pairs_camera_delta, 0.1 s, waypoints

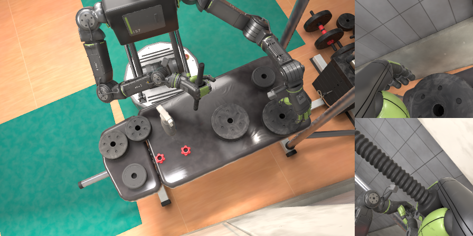R 146 -142 1101, 96 -27 6, 26 83 -50, 0, tips 15 40 115, 19 36 71, 5 33 70, -8 25 73, -21 18 69. L 464 -28 1175, 3 24 97, -62 -76 21, 86, tips 15 4 124, 21 -97 125, 4 -97 125, -12 -98 122, -28 -98 106. Base. Camera 1268, -10 -31 -95

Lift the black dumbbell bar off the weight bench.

R: position x=-4 y=+4 z=+18 rotation rx=+4.1 ry=+3.9 rz=-1.3 grip=+1 thumb thumb_x=+0 thumb_y=+1 thumb_z=+0 index index_x=+0 index_y=+2 index_z=-5 middle middle_x=+0 middle_y=+2 middle_z=-3 ring ring_x=+0 ring_y=+0 ring_z=+1 little little_x=+0 little_y=+0 little_z=-1 | L: position x=+0 y=+0 z=+1 rotation rx=+0.1 ry=+0.2 rz=-0.1 grip=+1 thumb thumb_x=+0 thumb_y=+0 thumb_z=+0 index index_x=+0 index_y=+0 index_z=+0 middle middle_x=+0 middle_y=+0 middle_z=+0 ring ring_x=+0 ring_y=+0 ring_z=+0 | base forward=-1 left=+0 turn_left=-0.1
